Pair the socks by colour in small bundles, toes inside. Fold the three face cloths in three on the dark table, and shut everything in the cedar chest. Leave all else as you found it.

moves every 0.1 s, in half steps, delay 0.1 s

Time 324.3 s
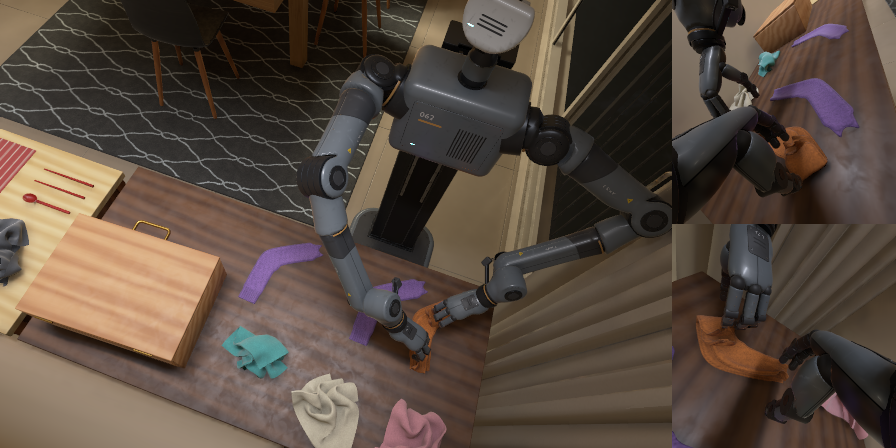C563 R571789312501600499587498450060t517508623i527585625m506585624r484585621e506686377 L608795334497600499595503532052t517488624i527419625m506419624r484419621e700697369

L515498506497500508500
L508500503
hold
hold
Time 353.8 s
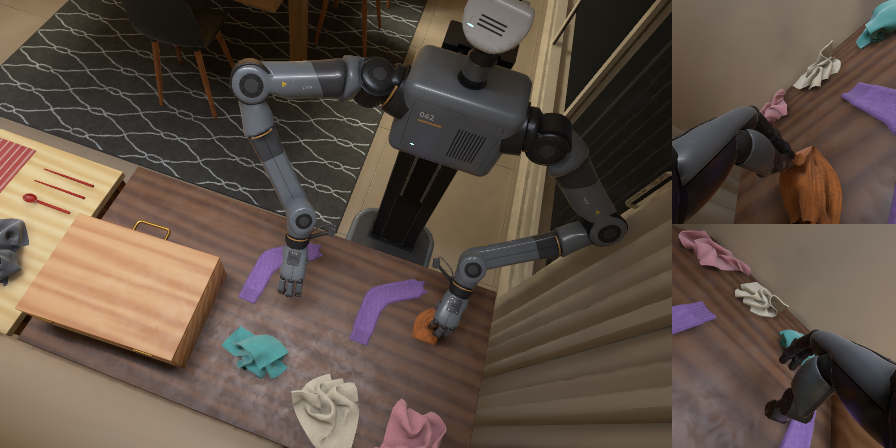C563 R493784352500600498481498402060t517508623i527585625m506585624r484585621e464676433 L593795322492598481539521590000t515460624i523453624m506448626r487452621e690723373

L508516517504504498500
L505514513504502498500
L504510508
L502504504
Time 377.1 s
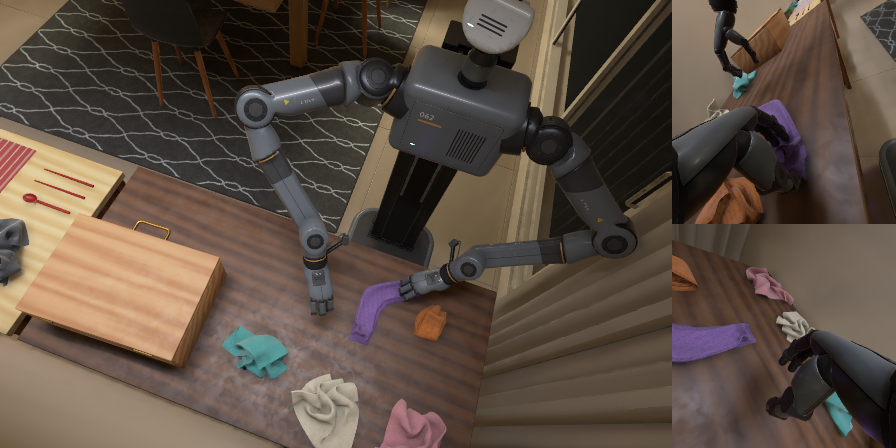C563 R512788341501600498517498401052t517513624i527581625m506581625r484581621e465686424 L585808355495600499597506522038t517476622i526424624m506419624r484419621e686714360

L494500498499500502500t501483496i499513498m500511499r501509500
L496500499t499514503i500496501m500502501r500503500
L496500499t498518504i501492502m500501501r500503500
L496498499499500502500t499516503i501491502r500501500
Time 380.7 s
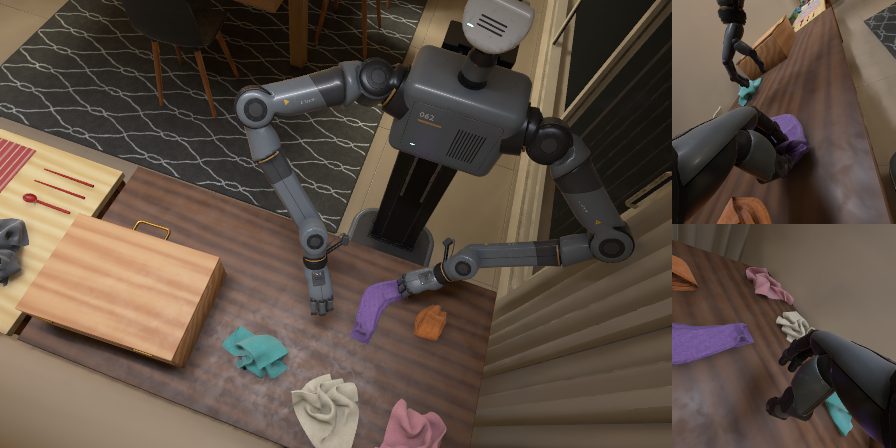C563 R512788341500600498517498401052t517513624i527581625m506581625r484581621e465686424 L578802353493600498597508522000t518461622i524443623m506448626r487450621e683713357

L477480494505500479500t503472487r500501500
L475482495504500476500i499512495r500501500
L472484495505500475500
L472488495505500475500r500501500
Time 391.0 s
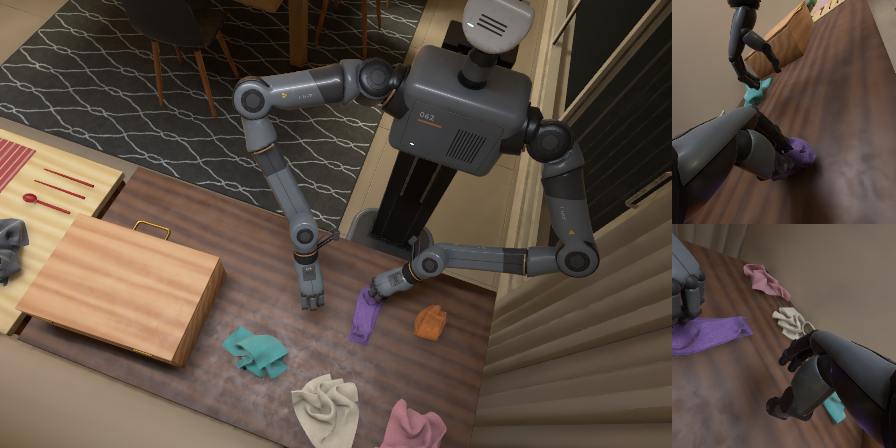C563 R505787345501600498517498401052t517513624i527581625m506581625r484581621e464684429 L555800350493600498593508535001t516463624i524445626m506445626r487452621e664721350

R475498512 L487482494506482485500
R474500514 L485484494507480486500
R474500514 L484486492508478484500
R475498512 L485488490510476482500
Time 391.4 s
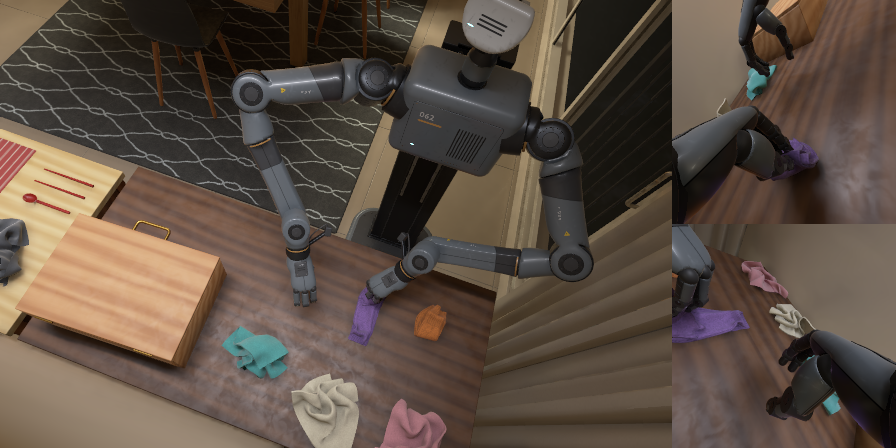C563 R499787347500600498517498402052t517513624i527581625m506581625r484581621e463683433 L552797349504600503588495547001t516463624i524445625m506445626r487452621e657718345

R476498510 L486490488508476484500e458490486
R478500512 L487494487510476485500
R481500511 L487498487510476485500m500513494
R481500511 L488502485512476486500
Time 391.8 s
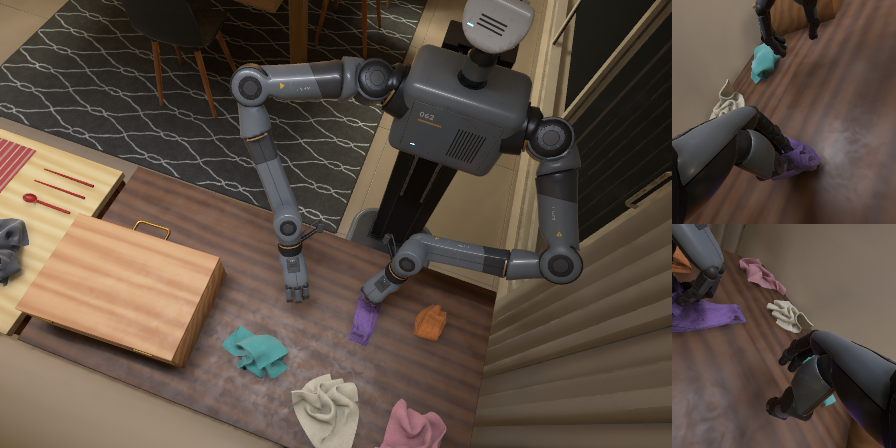C563 R494787350500600498517498401052t517513624i527581625m506581625r484581621e463682438 L550796346515598514575479563001t515463624i524445625m506445626r487452621e647716342

R482500509 L487502484512476486500
R480500508 L488504482512474486500
R480500508 L487504479512474489500
R483500508 L489504481512476489500i498520491
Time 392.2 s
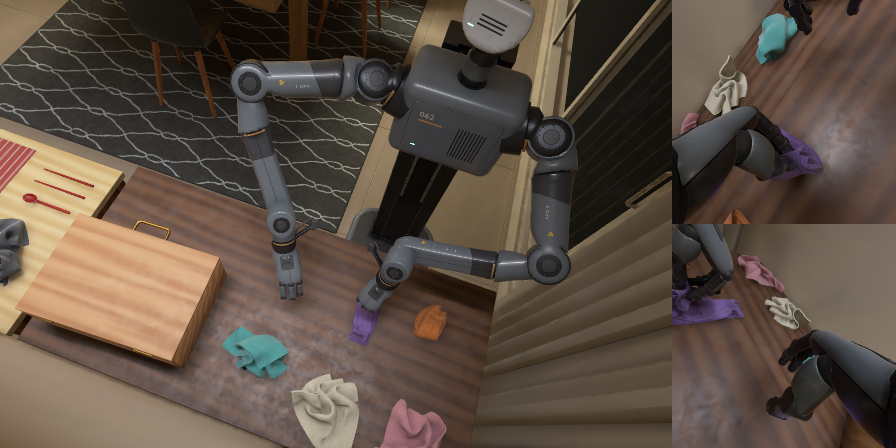C563 R489787352500600498517498401052t517513624i527581625m506581625r484581621e463681440 L547796343521594527559466574001t515463624i524445625m506445626r487452621e640717342

R487498508 L489504481514476490500
R490498508 L491506482513478492500
R492500504 L492508483510480492500
R493502503 L494510484509482494500
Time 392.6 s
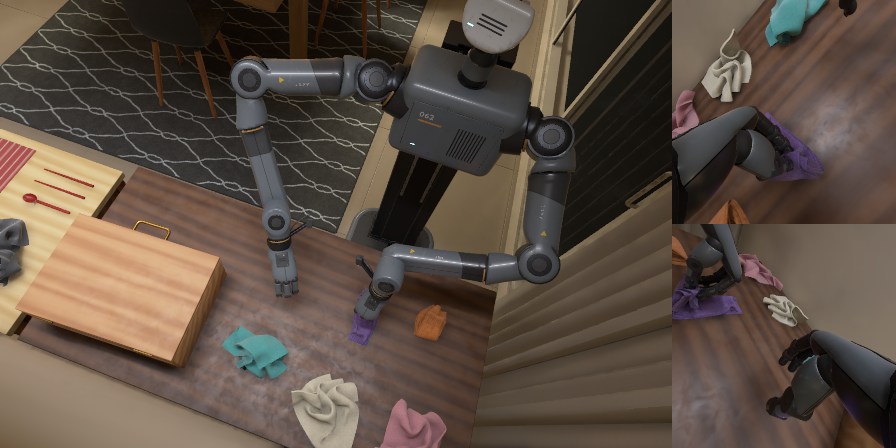C563 R487786353500600498517498401052t517513624i527581625m506581625r484581621e463681442 L545798339521590539543455578001t514463624i524446625m506445626r487452621e634718343

R496500502 L495512482511482495500
R497500501 L496516485509484497500m500514493e482502502
R497500501 L496516485508486496500
L497516486507486497500
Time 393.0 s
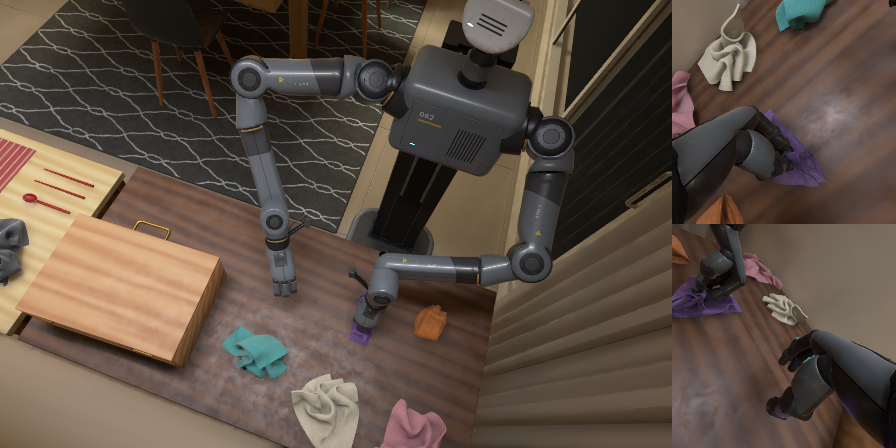C563 R486787354500600498517498402052t517513624i527581625m506581625r484581621e463681442 L544801336519586548532448580001t514463624i524446625m506445626r487452621e630719344

R499498502 L499514487506488499500
L500512493504494498500
L501508496501496498500
hold
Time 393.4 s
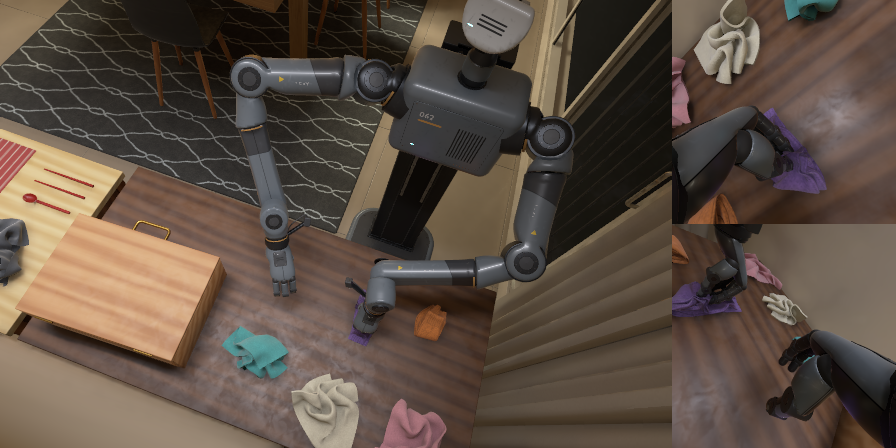C563 R486786354500600498517498401052t517513624i527581625m506581625r484581621e463681443 L544803335517584552526446580001t514463624i524446625m506445626r487452621e628720345

hold
L500498500497500501500
L500498500493500503500t506472488i499514494m500508495r500496501
L500496500493500503500t504494496i500496499m500494498r498482502
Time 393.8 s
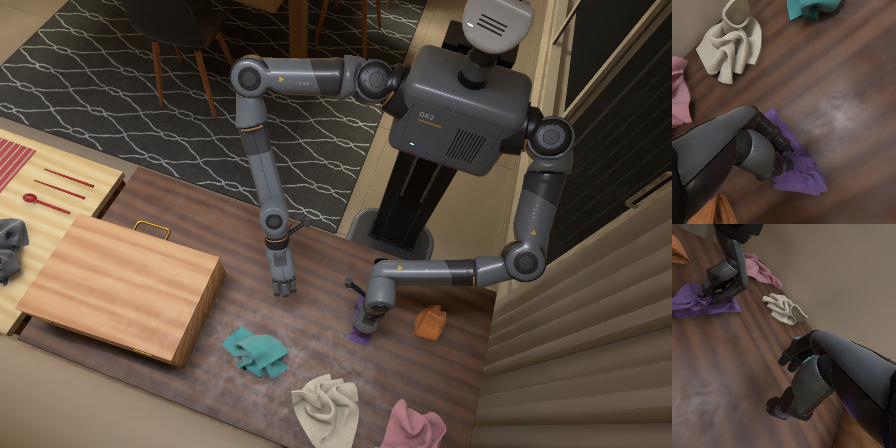C563 R486786354500600498517498401052t517513624i527581625m506581625r484581621e463681443 L544803334516585550526448581001t514463624i524446625m506445626r487451621e629720345

L500496500493500503500t503516500i502483500m500484499r497471502
L499496497493500503500t502523501i502480500m500480500r498479500
L498498499493500503500t501524500i502479499m500482499r499491498
L498498499491500503500t500511499i501490499m500491499r499495498
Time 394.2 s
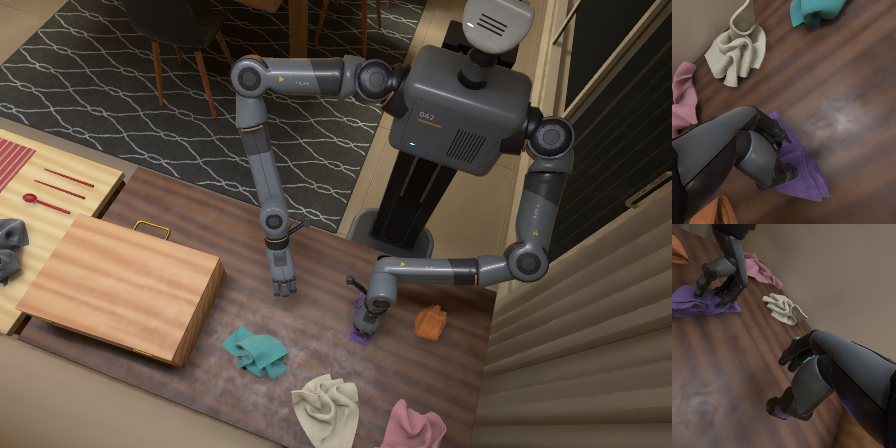C563 R486786354500600498517498401052t517513624i527581625m506581625r484581621e463681443 L544802334514588545527453584041t517482624i526425625m506425625r485426622e630720344

L498496499491500503500m500497500
L500490500493500503500t500499500
R500500500 L500486500493500503500
L501480498488500504500
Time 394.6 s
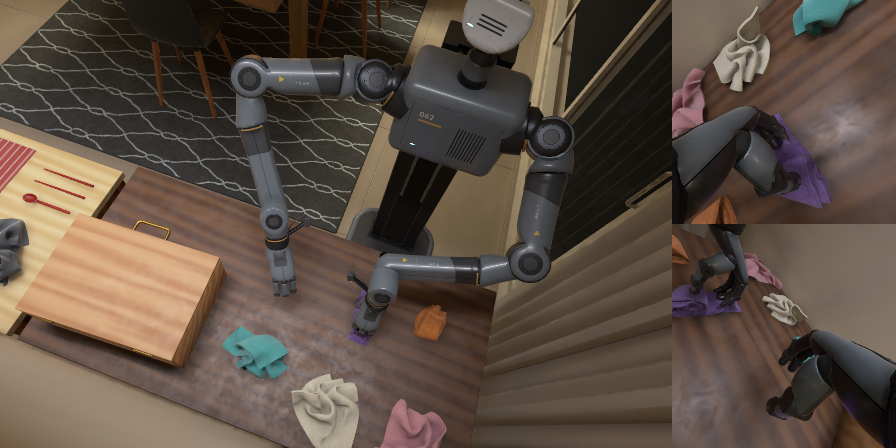C563 R486786354500600498517498401052t517513624i527581625m506581625r484581621e463681443 L543801333512591540528458587047t517485623i526421624m506421625r485422621e632720344

L499474497485500504500
L500474493482500505500
L498478489481500507500
L496486485480500508500e508494496
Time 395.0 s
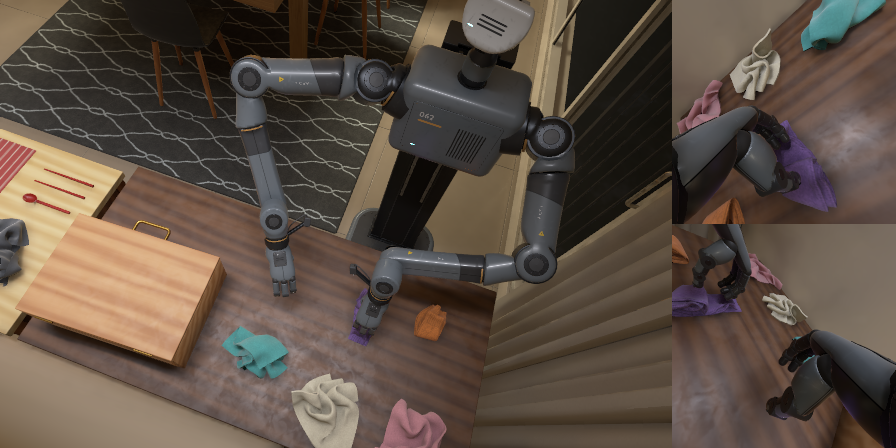C563 R486787354500600498517498401052t517513624i527581625m506581625r484581621e463681443 L543796332510595529529470591046t517484623i526421624m506422625r485422621e634719343

L496492481478500507500e505494496
L495496475478500507500
L492498468481500507500
L494500467482500505500
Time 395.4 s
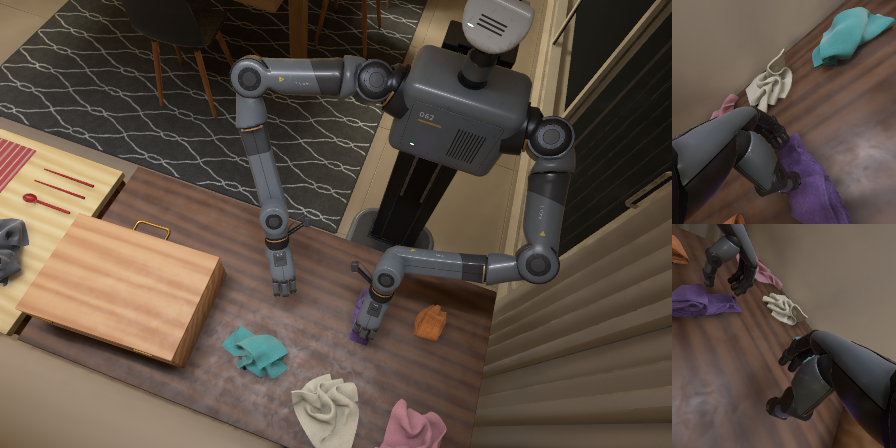C563 R486787354500600498517498401052t517513624i527581625m506581625r484581621e463681443 L542794325504599512531488594046t517484623i526421624m506422625r485422621e635718343

L492498468484500506500
L493498474488500507500
L496500481491500503500
hold
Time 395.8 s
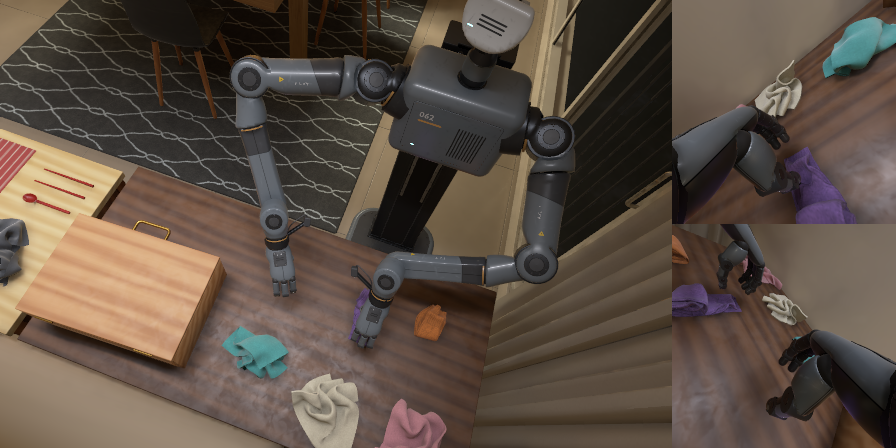C563 R486787354500600498517498401052t517513624i527581625m506581625r484581621e463681443 L540794319501600502531498595046t517484623i526421624m506422625r485422621e635719343

hold
hold
L501504496500502500500t500498500r500501500
L501508491502504501500t500492499i500504500m500502499
L503516485503506499500t500498500i500501500m500501499
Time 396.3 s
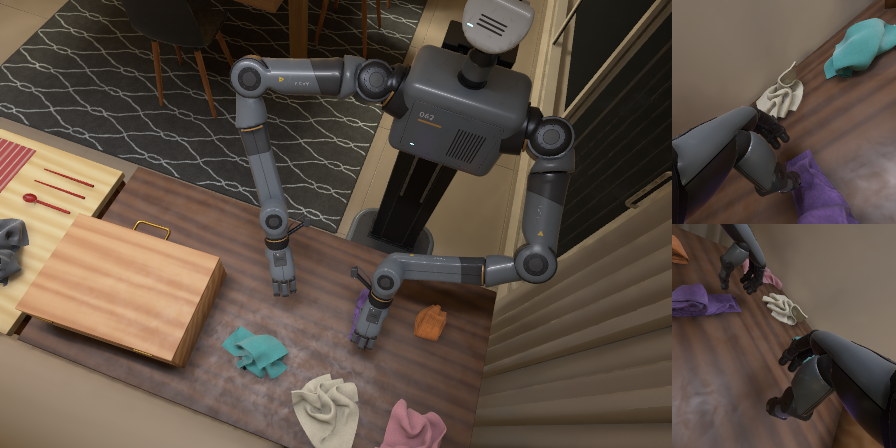C563 R486787354500600498517498401052t517513624i527581625m506581625r484581621e463681443 L540795318500600502532498595045t517483623i526422624m506422625r485423621e635719343

L502520482501508498500t500493499i500504500m500503499
L501524484501508498500t500503501i500500501m500501501
L499528487
L500530493502502501500i500499500e492506504
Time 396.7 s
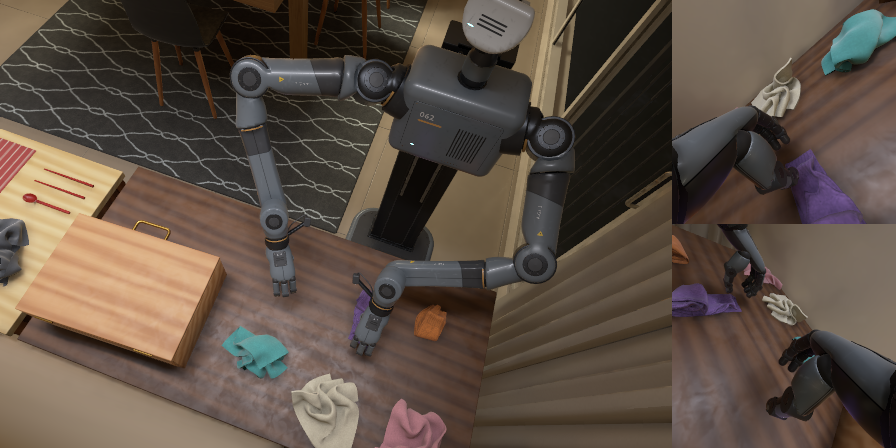C563 R486787354500600498517498401052t517513624i527581625m506581625r484581621e463681443 L540800315502600503537496593039t517480623i526424625m506424624r485423621e634720344

L501528498e492506504
L500526500
L501526503
L501520503
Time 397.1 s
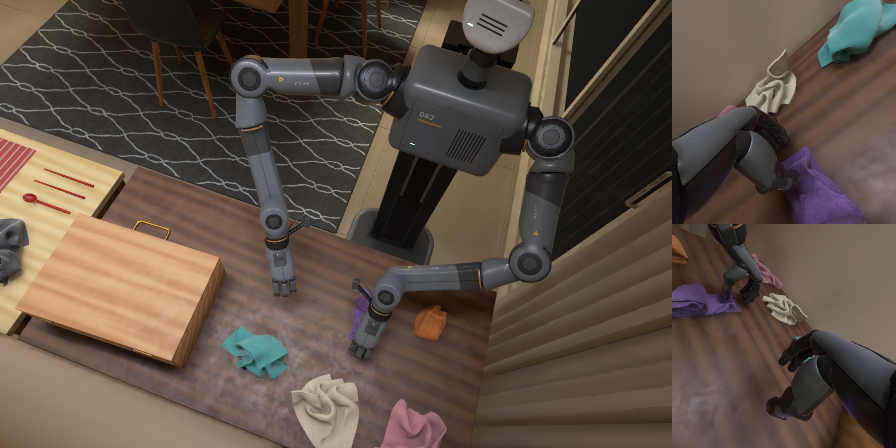C563 R486787354500600498517498401052t517513624i527581625m506581625r484581621e463681443 L540805314501600504537496593042t517482624i526424625m506424625r485423621e633721345

L501514503
L502506501
hold
hold
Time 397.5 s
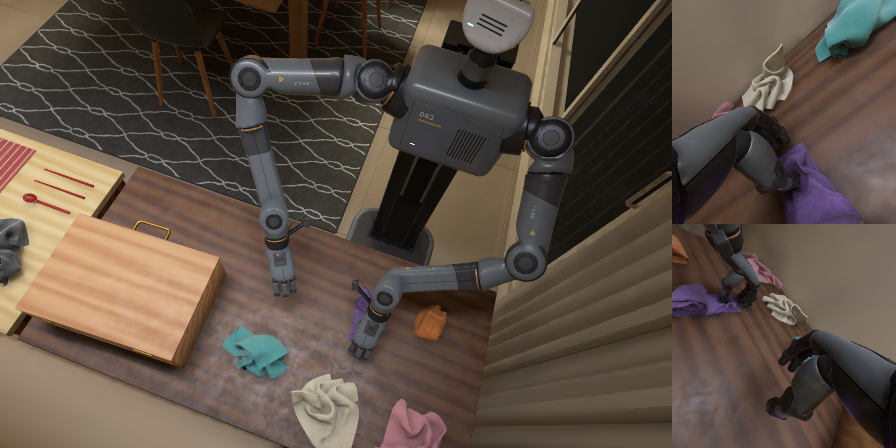C563 R486787354500600498517498401052t517513624i527581625m506581625r484581621e463681443 L540808315501600504537496593042t517482624i526424625m506424625r485423621e632723346

hold
L502502501t500498500m500501500r500505500
L502502504497500501500t500492499i500503500m500503499r501507500
L504500505t500498500i500502500m500503500r500502500
L504502505t500495500i500504500m500505500r500505500
L502502504i500504500m500505500
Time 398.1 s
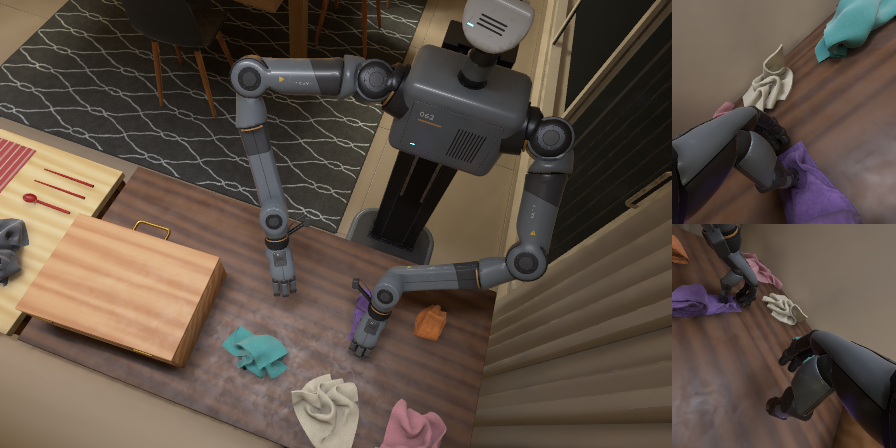C563 R486786354500600498517498401052t517513624i527581625m506581625r484581621e463681443 L541808316501600503537497593036t517478624i526426624m506427625r485428621e633723346

L502502504497500501500t500496500i500504500m500505500r501506500
L502502504t500496500i500504500m500505500r500504500
L502502504497500501500t500496500i500504500m500505500r500506500
L502504504496500502500t500496500i500504500m500505500
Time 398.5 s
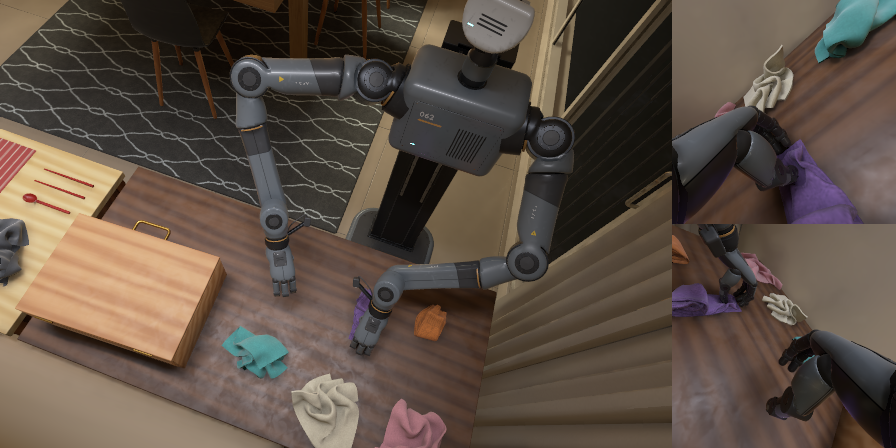C563 R486786354500600498517498401052t517513624i527581625m506581625r484581621e463681443 L541808316501600501537499593026t517475624i526431625m506433625r486434621e633723346

L504504505496500502500t500495500i500504500m500505500r500506500
L503504507496500502500t500495500i500504500m500505500r501506500
L502504504494500501500t500495500i500504500m500505500r501506500
L502504504494500501500t500495500i500505500m500505500r501506499
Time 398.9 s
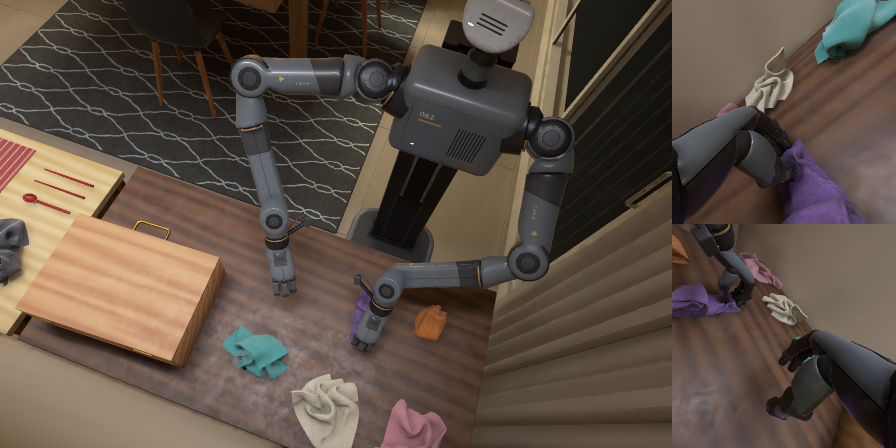C563 R486786354500600498517498401052t517513624i527581625m506581625r484581621e463681443 L542808317499600499537501593017t517471624i525435625m506438625r486441621e634724347

L502506504495500504500t500494500i500505500m500505500r501506499
L503506502496500502500t500494500i500505500m500506500r501506500
Lt500493500i500505500m500506500
Lt500493500i499505500m500506500r500504500
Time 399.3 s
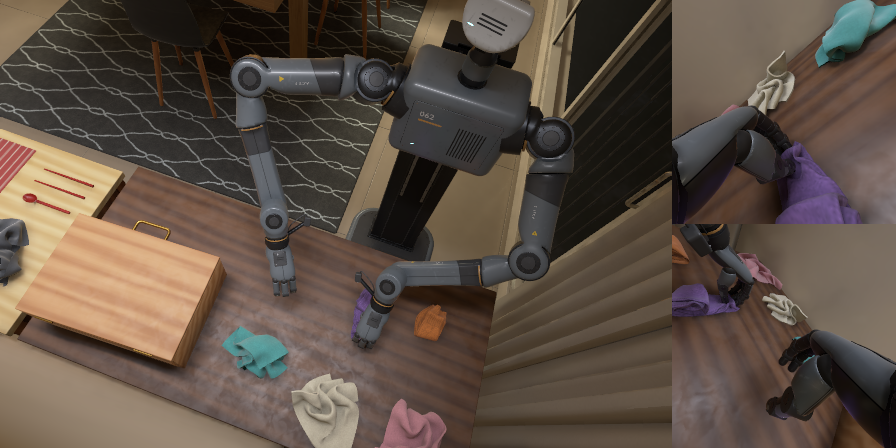C563 R486786354500600498517498401052t517513624i527581625m506581625r484581621e463681443 L542808318498600495537505593005t517465624i525441625m506446625r487449621e635725347

Lt500492499i499506500m500506499
Lt501497499i499506500m500506499
Li499507499m500503498
Lt501488497m500505498
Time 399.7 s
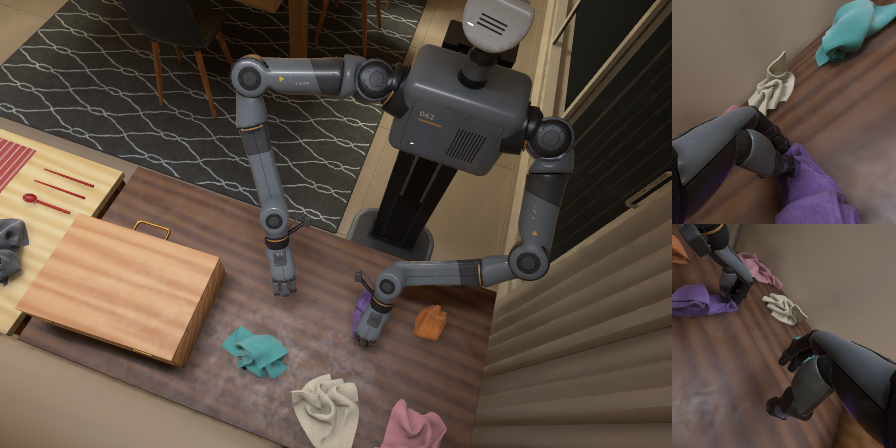C563 R486786354500600498517498401052t517513624i527581625m506581625r484581621e463681443 L542808318498600495537505593001t516465625i524447626m506448626r487452621e635725347

Lt502476492i499510495m500508496
Lt504465485i499516492m500511494
L500504500t505462482i499519490m500513493
L500500500
